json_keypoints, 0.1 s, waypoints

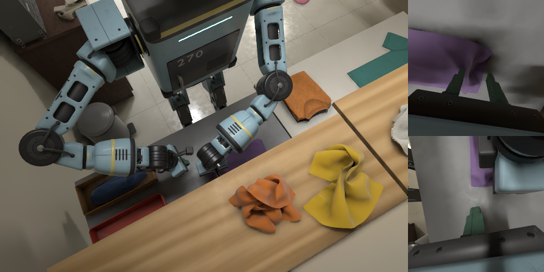R 313 -217 92, 1 37 -93, 100 2 2, 0. L 381 -137 39, 0 1 -100, -18 -98 -1, 46. Base. Camera 610 -234 1045, -35 13 -93, 47 88 -6
{"right": {"points": [311.9, -262.0, 203.5, 303.1, -217.6, 91.9, 323.0, -217.1, 92.3]}, "left": {"points": [380.4, -137.9, 159.4, 374.7, -169.3, 39.1, 386.9, -104.5, 39.7]}, "base": [0.0, 0.0, 0.000]}

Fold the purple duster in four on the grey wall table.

{"right": {"points": [311.8, -261.3, 202.3, 302.8, -217.0, 90.7, 322.8, -216.5, 91.1]}, "left": {"points": [377.1, -135.3, 186.1, 370.9, -166.5, 65.8, 383.0, -101.7, 66.4]}, "base": [-0.4, 0.0, 0.000]}
